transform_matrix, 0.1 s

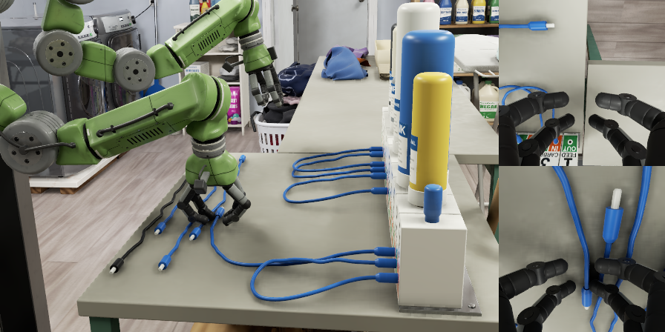R 443 -92 11, 0 23 -97, -100 0 0, 26, tips 18 -21 130, 18 21 130, -18 16 147, -18 -16 147. L 483 398 134, 30 0 -96, 0 100 0, 26, tips 18 21 131, 18 -21 130, -18 -16 146, -18 16 146. Base. Camera 709 -1188 463, -17 94 -29, 98 17 -4
right matrix: -0.002 -1.000 -0.002 0.443 -0.974 0.001 0.226 -0.092 -0.226 0.002 -0.974 0.011; gripper: 0.026; thumb: 0.018 -0.021 0.130; index: 0.018 0.021 0.130; middle: -0.018 0.016 0.147; ring: -0.018 -0.016 0.147
left matrix: -0.955 0.002 0.296 0.483 0.002 1.000 -0.001 0.398 -0.296 -0.001 -0.955 0.134; gripper: 0.026; thumb: 0.018 0.021 0.131; index: 0.018 -0.021 0.130; middle: -0.018 -0.016 0.146; ring: -0.018 0.016 0.146
base: 0.000 0.000 0.000

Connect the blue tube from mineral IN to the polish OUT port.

right matrix: -0.002 -1.000 -0.004 0.442 -0.975 0.001 0.223 -0.092 -0.223 0.004 -0.975 0.009; thumb: 0.018 -0.021 0.131; index: 0.018 0.021 0.131; middle: -0.018 0.018 0.147; ring: -0.018 -0.017 0.147
left matrix: -0.955 0.002 0.296 0.483 0.002 1.000 -0.002 0.398 -0.296 -0.001 -0.955 0.134; ring: -0.018 0.017 0.146
